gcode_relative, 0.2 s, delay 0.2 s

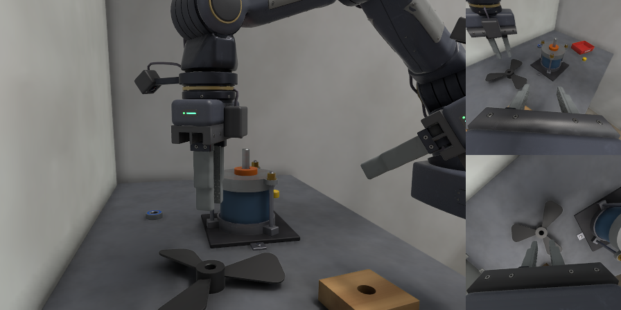R 643 -122 118, 1 -1 -100, -67 -74 0, 23. L 443 -35 157, 35 -77 -53, -91 -41 0, 56. Base. Camera 790 268 235, -41 -90 -15, -91 42 -1

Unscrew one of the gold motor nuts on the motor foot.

T1 G91 G1 X-14.5 Y-35.4 Z5.2 A0.4 B0.3 C-17.9 S23.1
